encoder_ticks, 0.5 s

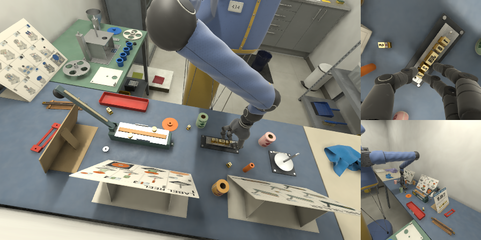R joints 96 18 -123 110 -60 -5 -22, 644 -26 57, 1 -1 -100, -94 -35 0, 21, tips 0 -18 177, 15 39 178, -15 13 177. Torso joints 846. Base. Camera 1024 -411 825, -56 13 -82, 7 99 11
3142,2258,650,3295,1369,1991,1795,21,0,-18,177,15,39,178,-15,13,177,846,0,0,2048

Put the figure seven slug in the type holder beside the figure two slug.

3137,2258,649,3292,1371,1987,1793,6,0,-12,175,15,39,178,-15,5,175,846,0,0,2048
